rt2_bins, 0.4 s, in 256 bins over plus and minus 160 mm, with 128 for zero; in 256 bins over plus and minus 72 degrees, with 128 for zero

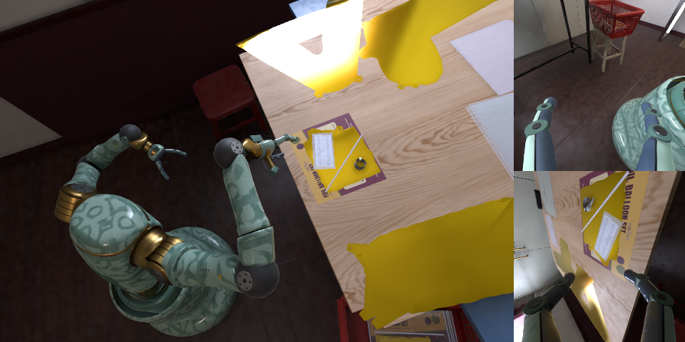R 486 -315 862, 64 -44 -63, -52 35 -78, 50, tips 0 -30 96, 0 30 97. L 359 49 650, -5 -84 -54, -100 6 -1, 83, tips 0 50 96, 0 -49 97. Camera 204 -482 1521, 27 29 -92, 47 -87 -13

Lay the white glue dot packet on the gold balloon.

1 128 128 128 128 128 128 102 128 128 128 128 128 128 128 128 128 128 128 128 0 128 128 128 128 128 128
